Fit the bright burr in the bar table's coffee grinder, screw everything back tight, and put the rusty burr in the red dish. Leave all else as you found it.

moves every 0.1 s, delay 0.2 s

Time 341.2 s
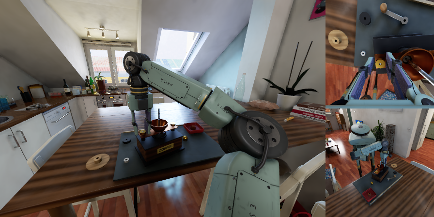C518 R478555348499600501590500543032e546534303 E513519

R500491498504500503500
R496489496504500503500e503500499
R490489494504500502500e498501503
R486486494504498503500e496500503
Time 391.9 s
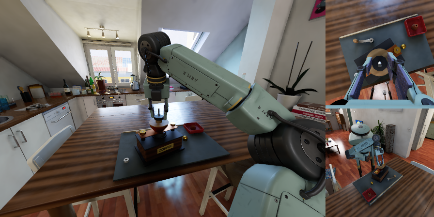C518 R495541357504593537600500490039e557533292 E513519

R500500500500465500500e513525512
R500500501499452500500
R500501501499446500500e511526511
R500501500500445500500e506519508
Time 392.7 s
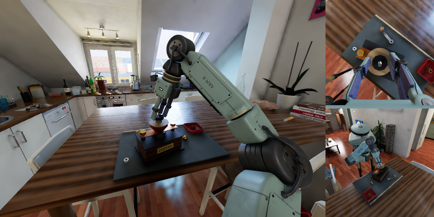C518 R495541357468593519551500586049e561548301 E513519

R500500501500457500500e486478497
R500499500500471500500e489477492
R500499499500486500500
R500500500
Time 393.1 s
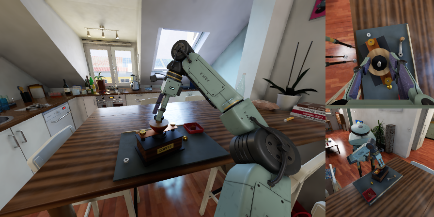C518 R495541357463593494485500599049e556543303 E513519

hold
hold
R500500500501510500488
R499501500501521500500e512492481
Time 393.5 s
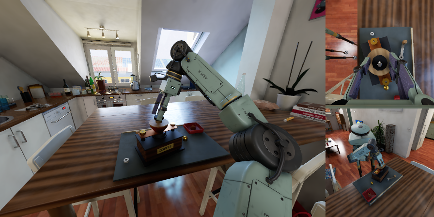C518 R495541357464593491477501597049e554541302 E513519

R500500499501536500500e517492475
R500500500500548500500e519498477
R500500500500554500500e516502483
R500500500501556500500e510500488
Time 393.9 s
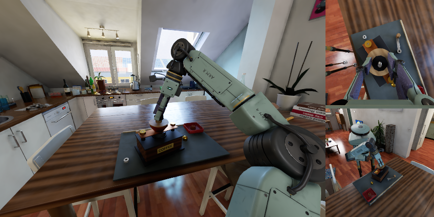C518 R495541357464593506516500599041e559538296 E513519

R500500500500556500500e503497493
R501499498500553501500e496490494
R501499499500542501500e493492500
R500499499499530500500e492493503
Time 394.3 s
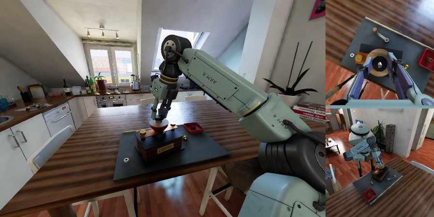C518 R495541357479593532582499557040e563538290 E513519

R500499499499517500500
hold
hold
R500499498499513500500e494492498
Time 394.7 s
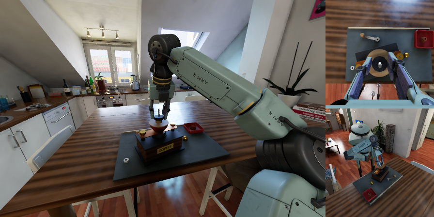C518 R495541357491592538597499525040e561536290 E513519

R500499498499522500500e491491501
R500499497499518500500
hold
R499499498
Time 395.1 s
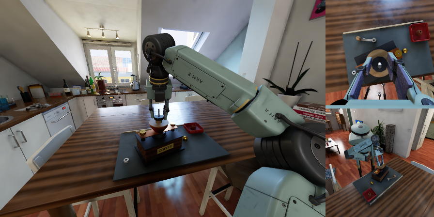C518 R495541357498592539600499506039e560534290 E513519

hold
R499499498499502500500e498502504
R499499498499511500500e494502509
R499499498499520501500e490501512
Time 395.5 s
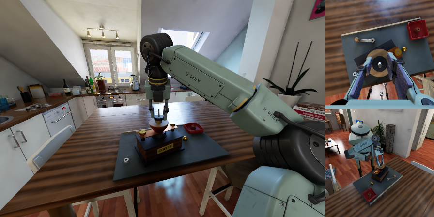C518 R495541357500592539600500502038e559533290 E513519

R499499499500516500500
hold
hold
R499499499499501501515
